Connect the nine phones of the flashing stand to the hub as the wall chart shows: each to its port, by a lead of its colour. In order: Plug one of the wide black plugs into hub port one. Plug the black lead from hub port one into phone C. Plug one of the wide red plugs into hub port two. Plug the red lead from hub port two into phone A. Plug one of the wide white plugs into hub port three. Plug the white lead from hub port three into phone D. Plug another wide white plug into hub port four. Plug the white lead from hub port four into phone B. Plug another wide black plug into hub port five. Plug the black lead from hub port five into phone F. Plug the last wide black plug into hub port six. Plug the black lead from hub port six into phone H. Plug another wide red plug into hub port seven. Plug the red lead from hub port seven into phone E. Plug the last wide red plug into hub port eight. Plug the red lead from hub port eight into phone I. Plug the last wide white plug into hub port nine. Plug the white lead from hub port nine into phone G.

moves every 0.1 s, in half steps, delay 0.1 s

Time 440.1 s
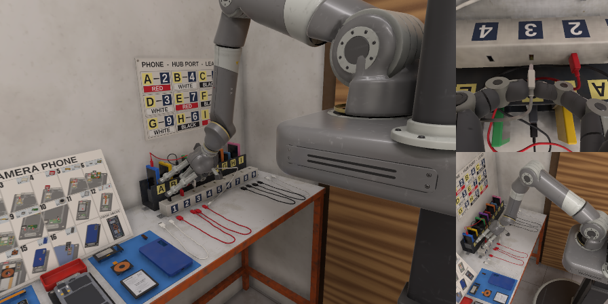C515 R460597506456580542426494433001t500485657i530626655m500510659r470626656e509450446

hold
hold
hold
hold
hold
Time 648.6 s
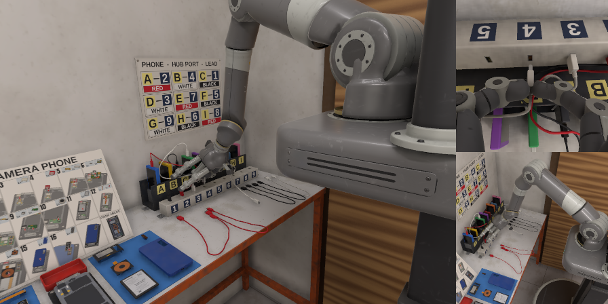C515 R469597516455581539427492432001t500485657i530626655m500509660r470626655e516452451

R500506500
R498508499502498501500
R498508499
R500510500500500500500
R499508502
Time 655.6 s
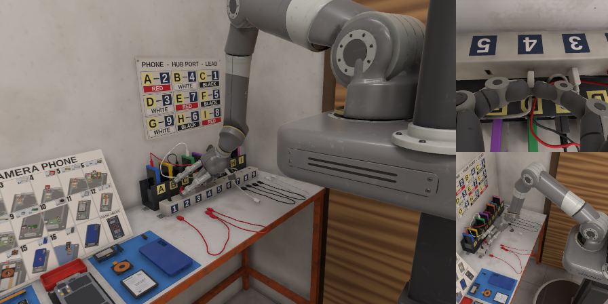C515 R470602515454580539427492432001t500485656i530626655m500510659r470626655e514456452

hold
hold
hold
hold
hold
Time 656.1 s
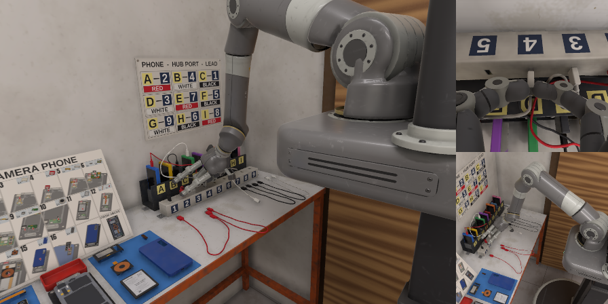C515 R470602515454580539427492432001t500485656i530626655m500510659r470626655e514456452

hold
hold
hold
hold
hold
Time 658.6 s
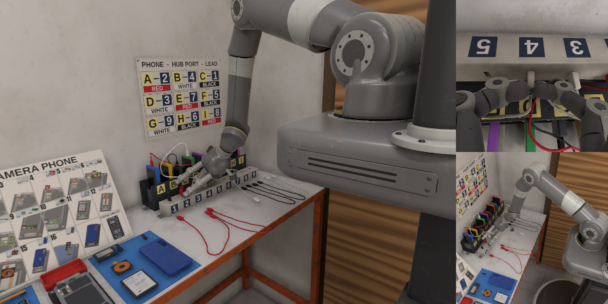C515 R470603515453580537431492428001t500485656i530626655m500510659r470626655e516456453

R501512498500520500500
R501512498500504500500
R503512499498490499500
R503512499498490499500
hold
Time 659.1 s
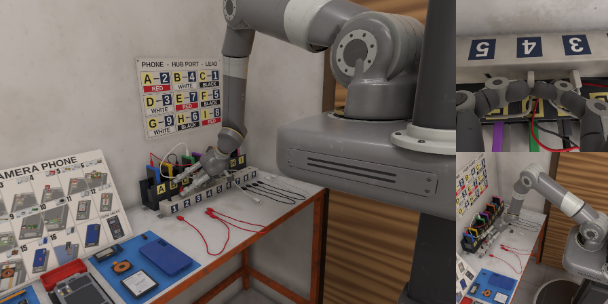C515 R470603515456580540426493433001t500485656i530626655m500510659r470626655e513456451

hold
hold
hold
hold
hold
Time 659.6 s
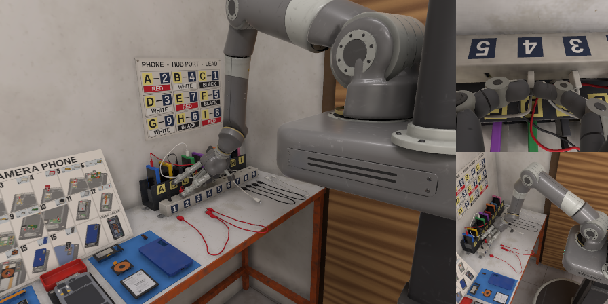C515 R470603515455580540427493432001t500485656i530626655m500510659r470626655e513456451

hold
hold
hold
hold
hold
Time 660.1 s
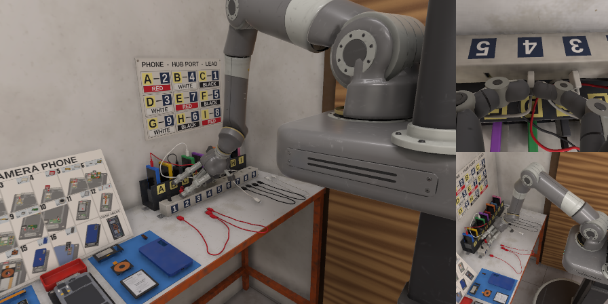C515 R470603515455580540427493432001t500485656i530626655m500510659r470626655e513456452

hold
hold
R503506499t500493502i500499502m500510501r500499501
R503502499t500492502m500512501
Rt500491502m500513501
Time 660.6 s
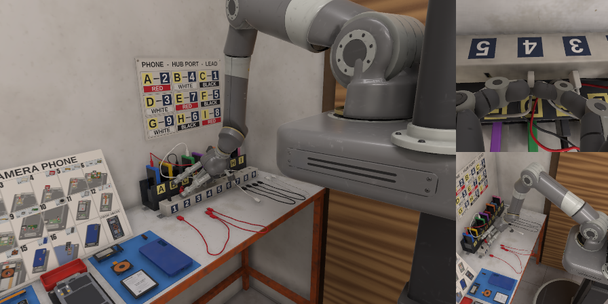C515 R470603515455580539427493432002t500485656i530626655m500510659r470626655e514456451

R500500500t500495501m500510501
Rt500499500m500507501
Rt500501500m500504501
Rt500502500
Rm500501501
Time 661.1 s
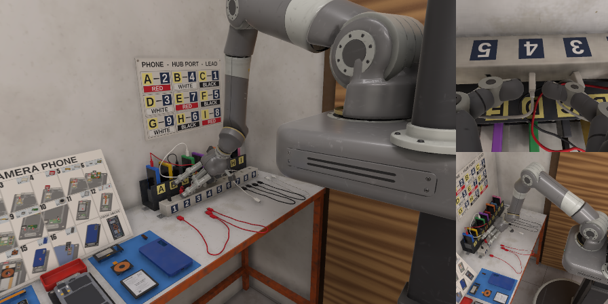C515 R471603515455580539427492432021t500478658i530625657m500523660r470625656e514456452

Rm500500501
Rm500501500r500500501
R502498497t500502499i500497503m500497498r500498502
R506494494t500498500i500499500m500498500r500500501
R512488488t500498500
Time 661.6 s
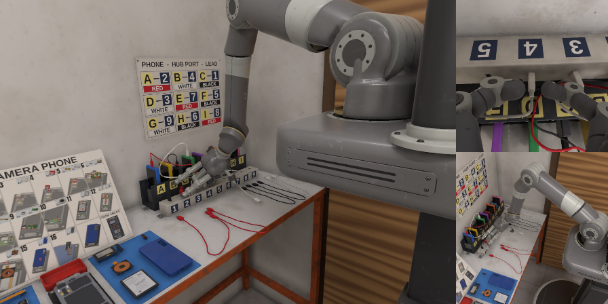C515 R471603514455580539427492432018t500480658i530624657m500521659r470624657e514456452

R519484484i500501499
R528480477i500505496
R534474471i500505496
R535472469
R531474472
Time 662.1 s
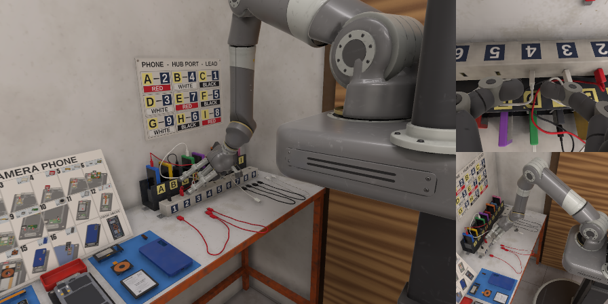C515 R478597508455580539427493432019t500478658i530625657m500520660r470625657e515449449

R524480479
R514488488
R508496495
R503500499
hold
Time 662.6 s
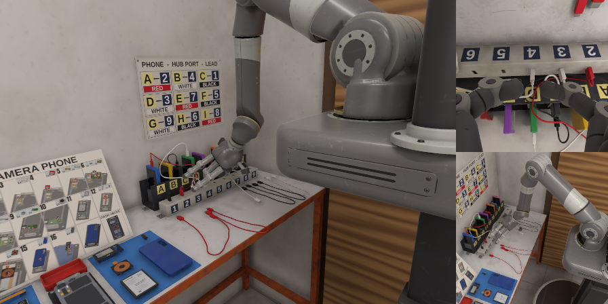C515 R482593504455580539427493432019t500478658i530623658m500520660r470625657e518443447

hold
R508498495497500498500t500496500m500504500
R517494491494498494500
R528490484491498488500
R538488476487498483500
R544486470484498481500
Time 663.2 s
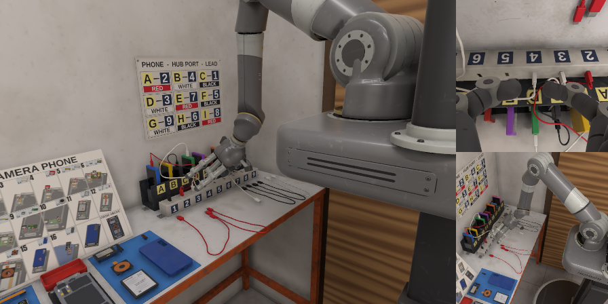C515 R486592502459584536427493432026t500474658i530623658m500524660r470625657e520440446

R551484470481498477500
R544486473484498481500
R531490484488498486500
R524496487490498489500
R524494491492500490500
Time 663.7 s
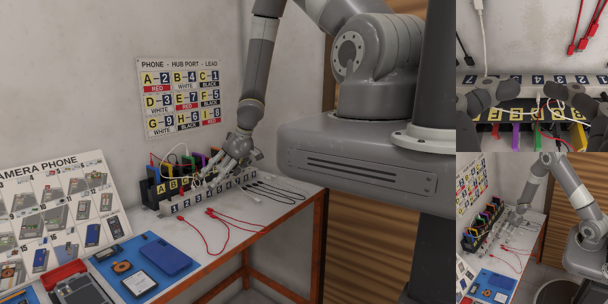C515 R498589494474594523428497431027t500474658i530623658m500524660r470625657e538432448

R524492487492500490500
R529490483489498487500
R543488472484498481500
R552486468480498479500
R549486469479498480500
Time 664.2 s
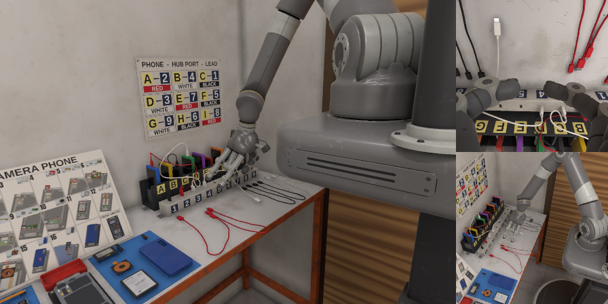C515 R507586490486598513428500431027t500474658i530623658m500524660r470625657e560434452

R538490476483498482500
R525494485488498488500
R515496490492500493500
hold
hold
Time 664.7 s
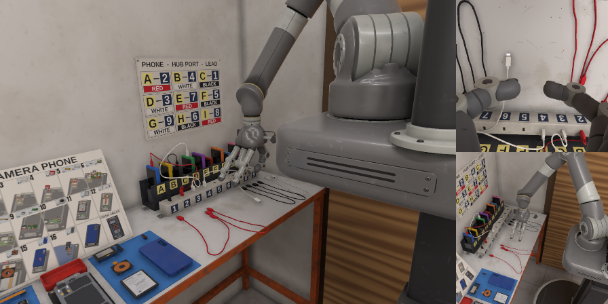C515 R517583484499600500429500429027t500474658i530623658m500524660r470625657e566434452

hold
hold
R502508504
R503518511502502501500
R505530519505502503500
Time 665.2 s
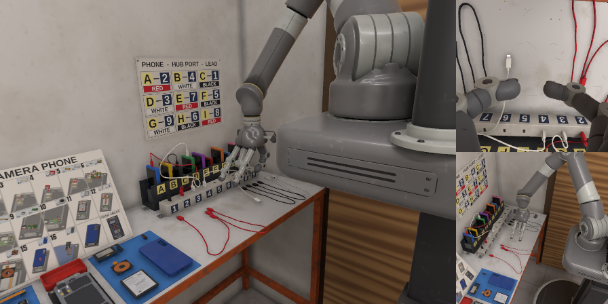C515 R517584484500600500429500430027t500474658i530623658m500524660r470625657e566434453

R507540527505504503500
R509550536506504506500
R511558539508504507500
R511560537508506507500
R508558533508506507500
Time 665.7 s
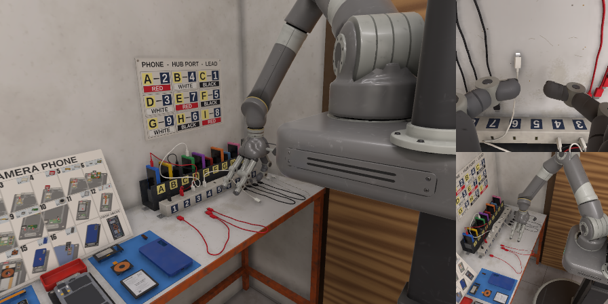C515 R519596492496600505427500432027t500474658i530623658m500524660r470625657e565443458

R508552526
R506542517505502503500
R502528508
R501518503
hold
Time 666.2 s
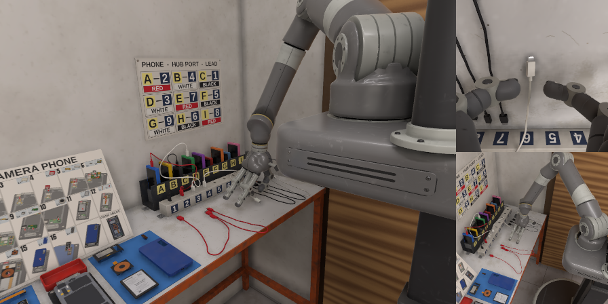C515 R521609498492599509424500435027t500474658i530623658m500524660r470625657e563453463

R500502500
hold
hold
R500504500
R501512498
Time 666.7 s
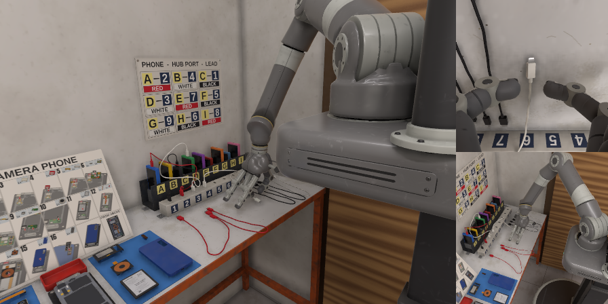C515 R521610499492599509424500435027t500474658i530623658m500524660r470625657e562454464

R501518498
R501522498
R501522498
R500520500
R500516500
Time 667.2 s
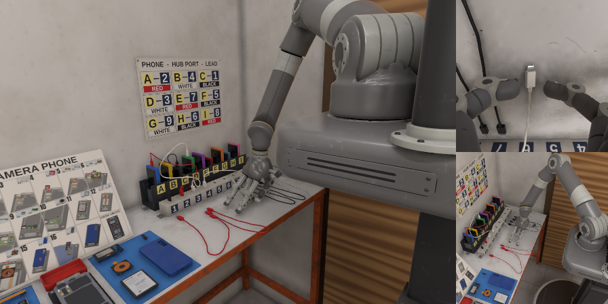C515 R521615498492599509424500435027t500474658i530623658m500524660r470625657e560457465

R500510500
R500504500
hold
hold
Rt500507500m500495500
hold
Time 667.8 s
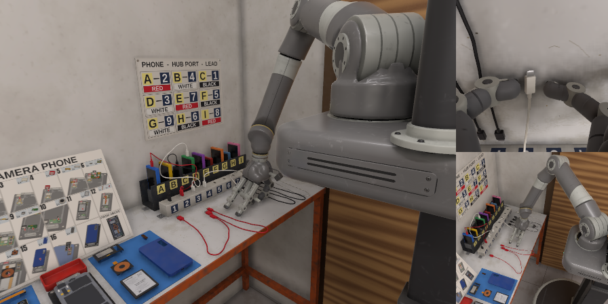C515 R521617498492599509424500435027t500474658i530624658m500524660r470625657e559459466

hold
Rm500495500
Rt500502500m500495500
Rt500502500m500495500
Rt500503500m500495500
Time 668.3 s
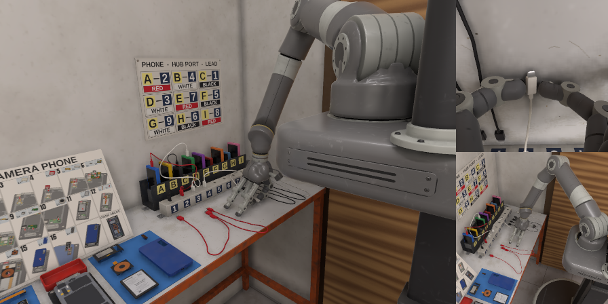C515 R521618498492599509424500435013t500481658i530624658m500517660r470625657e559459466

Rt500504500m500499500
Rt500503497i500499500m500493496r500497502
Rt500508495i500496503m500485491r500493506
Rt500512492i500492506m500479486r500493506
Ri500491508m500481488r500492506
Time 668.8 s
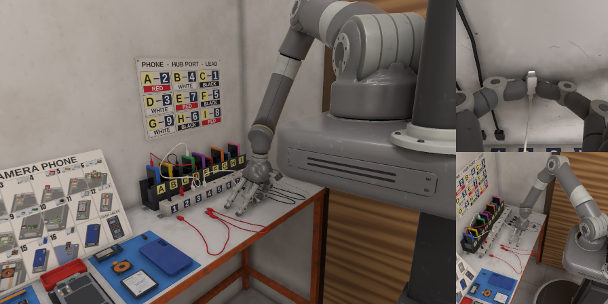C515 R521617498492599509424500435007t500483657i530622659m500513659r470622659e559459466

Rt500513493i500490508m500480489r500492506
Ri500490507m500481490r500492506
Rr500492505
Ri500491507r500492505
Ri500492506r500492505
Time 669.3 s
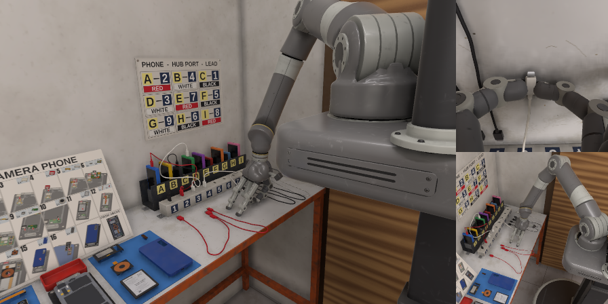C515 R520617498491599508424498435006t500483657i530619662m500512658r470611668e561460466

Ri500510491r500512491
Ri500506495
Ri500505496
Ri500505496r500510492
Ri500504496r500505496
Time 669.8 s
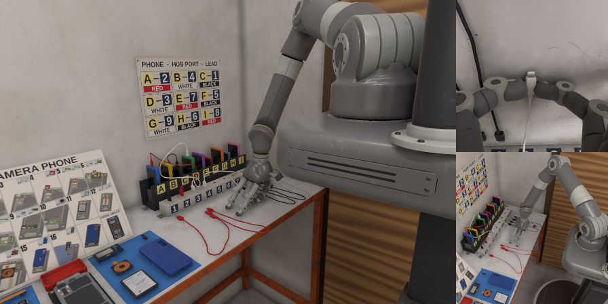C515 R521618498491599508424499435005t500483657i530623659m500512658r470619661e560460466

Ri500504496
Ri500504496r500502499
hold
hold
hold
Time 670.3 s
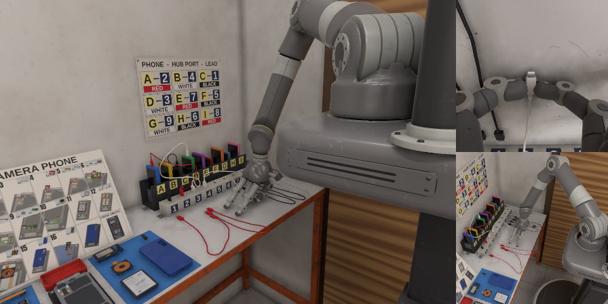C515 R521618498492599509424500435006t500483657i530625656m500512658r470626656e559459466

R502492501
R502484501
R500476500
R498470499
R498466499
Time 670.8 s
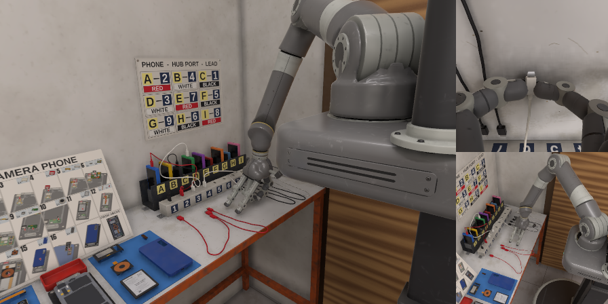C515 R521614498492599509424500435006t500483657i530626656m500512658r470624658e560457465

R500464500
R501478498
hold
hold
hold
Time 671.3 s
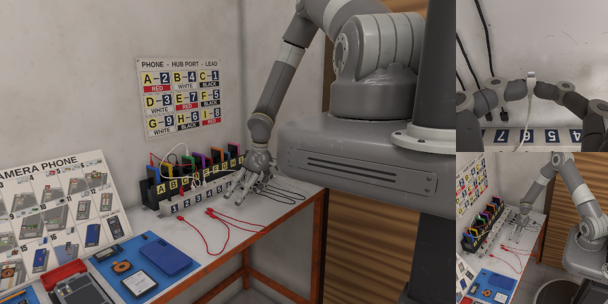C515 R521608498492599509424500435006t500483657i530626656m500512658r470624658e562452463

hold
hold
Re489496498
Re474492496
Re468490495
Re468490495
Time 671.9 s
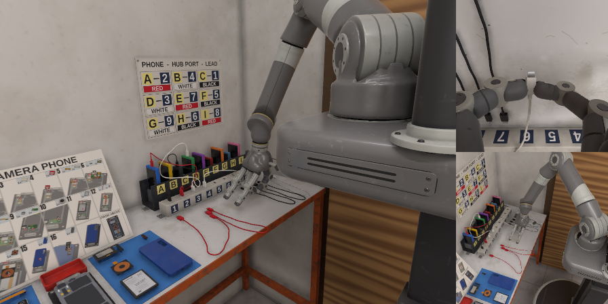C515 R521608498492599509424500435006t500483657i530626656m500512658r470624658e560451462

R502498501e471492494
Re471494494
Re473496495
Re477496496
Re479496497
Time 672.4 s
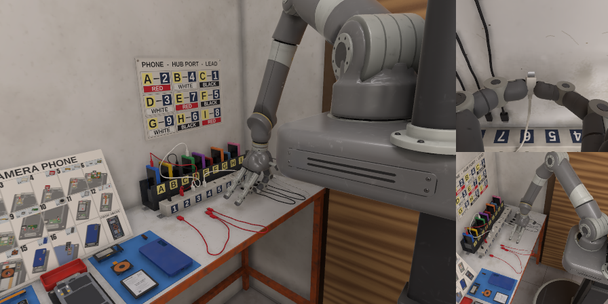C515 R521608498492599509424500435005t500483657i530626656m500512658r470624658e552449461

Re481496496
R498494499
R499484495
R500466488e497468482
R498448480
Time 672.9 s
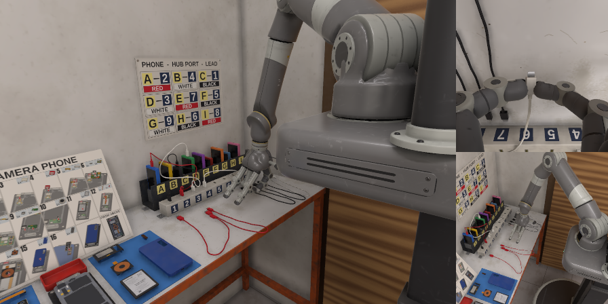C515 R521606498492599509424500435005t500483657i530626656m500512658r470624658e548446459

R497432475
R499420471
R498414468498502499500
R496412467497506498500
R496408467494510499500
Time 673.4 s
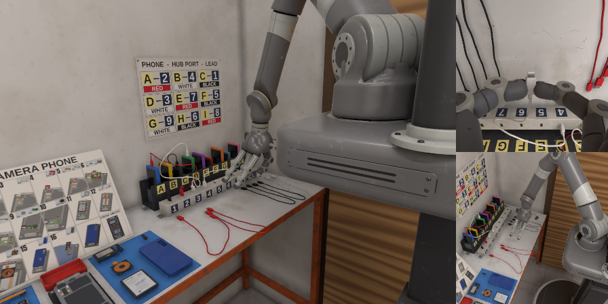C515 R520586491492599510424500435005t500483657i530626656m500512658r470624658e550429448

R499406467494514499500
R499404467493516496500
R498404464491518495500
R498404464490520497500
R502404466490522497500
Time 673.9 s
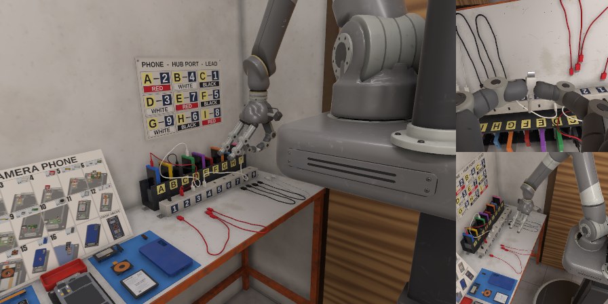C515 R520560481496600506416500446005t500483657i530626656m500512658r470624658e554411428

R505422468493520496500
R510448468498518496500
R518488474504516500500
R531526479510514503500
R539560481513512505500
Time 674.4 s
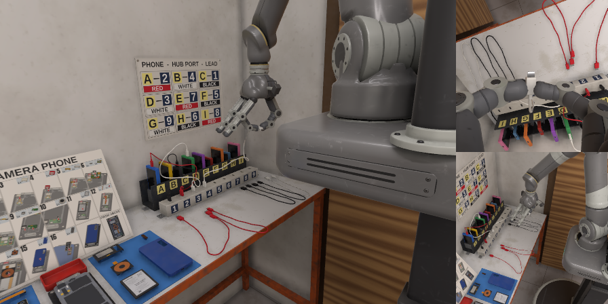C515 R522543472498600505407501462005t500483657i530626656m500512658r470624658e556401410

R544582482516512505500
R539592481514510504500
R534594478511506504500
R528594480508506502500
R524596479504506500500
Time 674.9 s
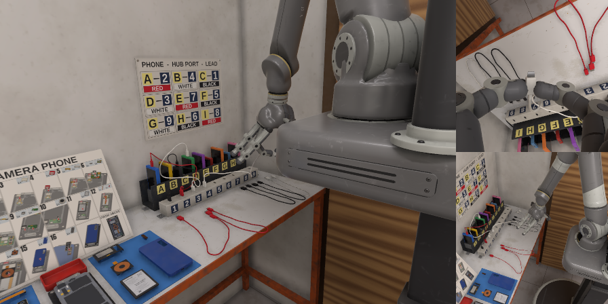C515 R533565467495598517404500472005t500483657i530626656m500512658r470624658e552406419

R521596480503504499500
R521596480e439578578
R521588480503500502500e457580575
R521578480507494504500
R519564481509488508500
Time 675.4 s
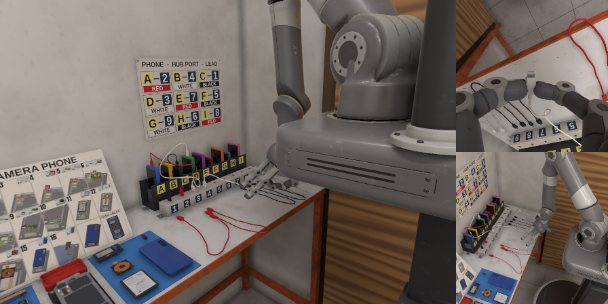C515 R539591462494598519403499475005t500483657i530626656m500512658r470624658e535425440

R516552484513480510500
R516544484516476512500
R516538484518474513500
R516534484521472512500
R515534483522472513500
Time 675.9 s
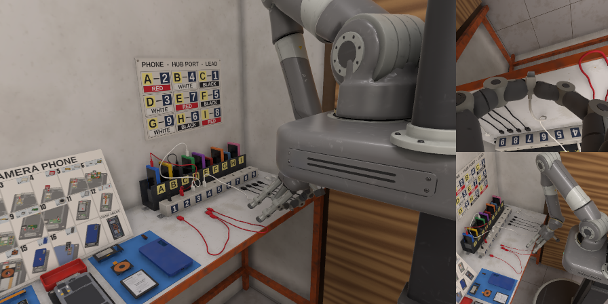C515 R543605457481594529410495458005t500483657i530626656m500512658r470624658e536446456

R515536483522474513500
R515536486523476512500
R514538488523478509500
R512544488518480509500
R507554492515484507500
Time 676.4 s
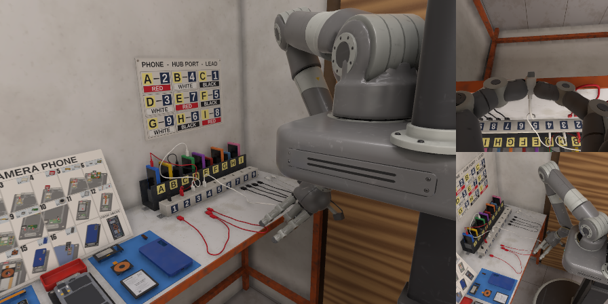C515 R547615453463584540423497436005t500483657i530626656m500512658r470624658e549471468

R502562497511490504500
R499564502506498501500
R494560506507504497500
R489552510510510492500
R485540514513514487500
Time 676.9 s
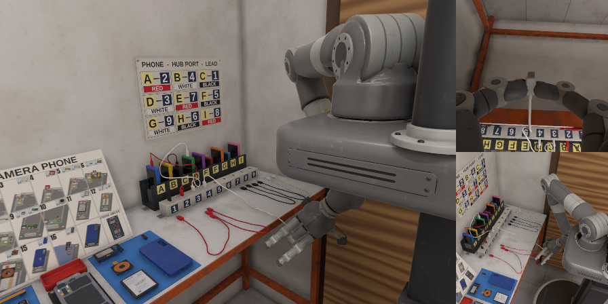C515 R547631453458579546428502431005t500483657i530626656m500512658r470624658e556494471

R480530518515518483500
R479522520518522483500
R481518516519524481500
R485516514520524479500
R490510508515518483500
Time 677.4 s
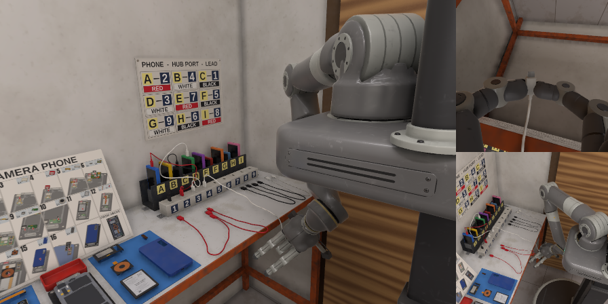C515 R543640458480575563419523447005t500483657i530626655m500512658r470624658e554506470

R496502502
hold
hold
hold
R500500500e491500499
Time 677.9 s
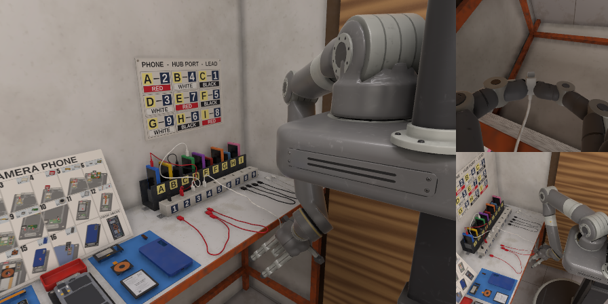C515 R542641460490572569417532455005t500483657i530626655m500512658r470624658e554511469

Re463498496
Re443496494
Re442498491
Re437498488
Re438498486
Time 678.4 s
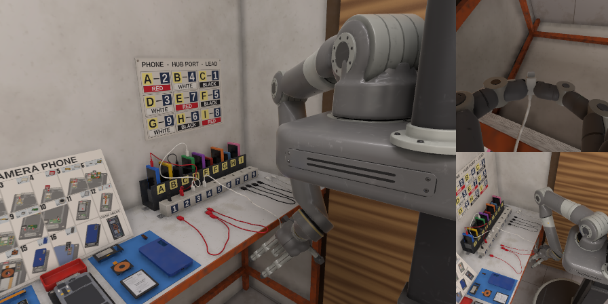C515 R542641460490572569417532455005t500483657i530626655m500512658r470624658e544510468

Re439498485
Re437500481
Re438500479
Re443502478
Re441504474
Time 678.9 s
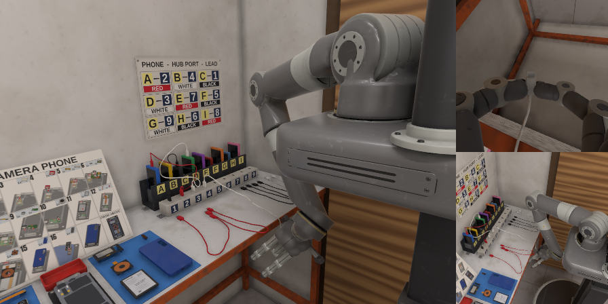C515 R542641460490572569417532455005t500483657i530626655m500512658r470624658e527510463

Re440504471
R500500500501502498500e440504468
R499504502508510491500e436514459
R496508502516518484500
R496508500521522480500
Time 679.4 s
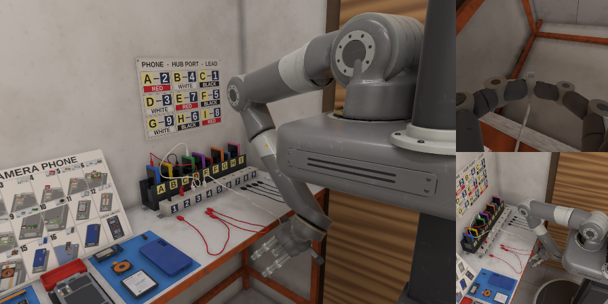C515 R542641460494570571416535458005t500483657i530626655m500512658r470624658e510512455

R500508500520524479500
R499506502520524479500
R497506501520524479500
R497506501520524479500
R497504501519522481500e485532475
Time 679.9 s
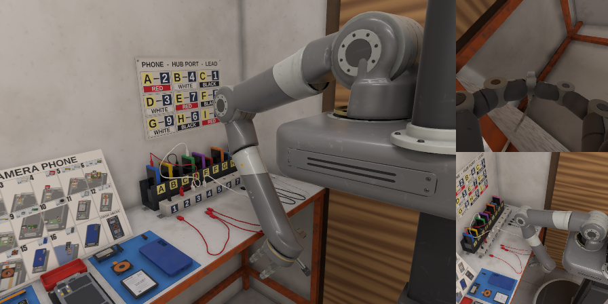C515 R542643461522554581419556485005t500483657i530626655m500512658r470624658e502519447

R496502502518520483500
R496502502514518485500
R497502501511512490500
R498502499507508492500
hold
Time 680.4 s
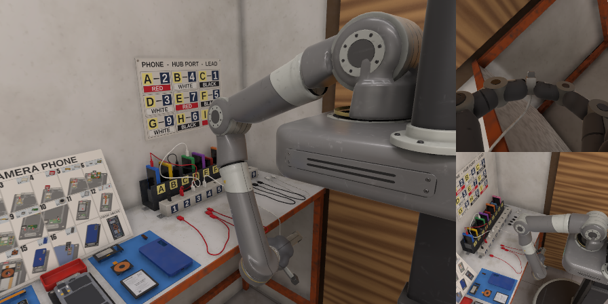C515 R542643461543537582427568508005t500483657i530626655m500512658r470624658e498526440

hold
hold
Rt500507496i500499501m500489495r500501499
Rt500501500i500501500m500498500r500501500
Rt500499500m500501500
Rt500498500i500501499m500502500
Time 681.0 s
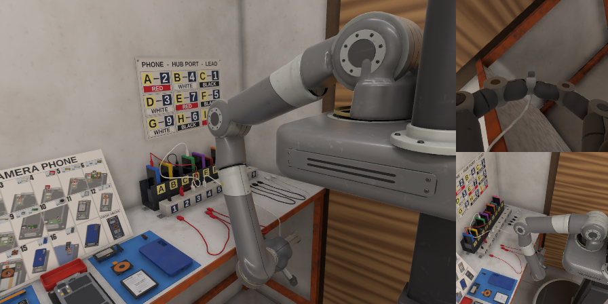C515 R542643461546535582429569510007t500482658i530625656m500512659r470624658e498527440

Rt500497499m500503499
Rt500493501m500507500
Rt500487500i500499501m500514500
Rt500489500i500498502m500512501
Rt500494500m500507501
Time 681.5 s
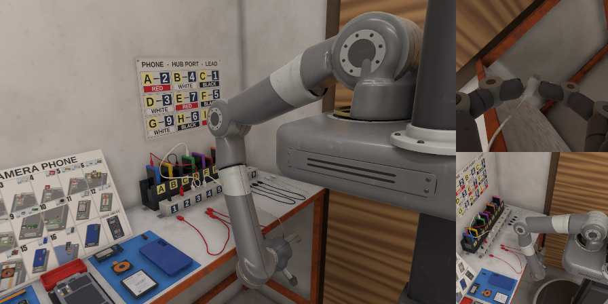C515 R542643461546536582429569510021t500476658i530627655m500520659r470624657e498527440

Rt500499500
Rt500501500
hold
hold
hold
